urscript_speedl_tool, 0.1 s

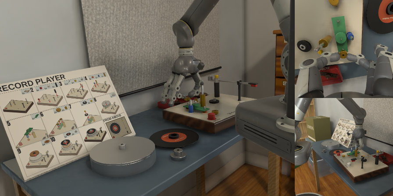R 139 291 1131, -4 100 -2, -88 -4 -47, 17, tips 0 -23 158, 30 97 176, 0 18 160, -30 95 176. Base. Camera 390, -2 24 97, 100 9 0

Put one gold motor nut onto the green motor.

speedl(in_tool([0.000, -0.001, 0.030, 0.00, 0.00, 0.00]), a=5)
rq_move(250)
set_thumb([0.000, 0.000, 0.000])
set_index([0.000, 0.000, 0.000])
set_middle([0.000, 0.000, 0.000])
set_ring([0.000, 0.000, 0.000])
set_base([0.000, 0.000, 0.00])
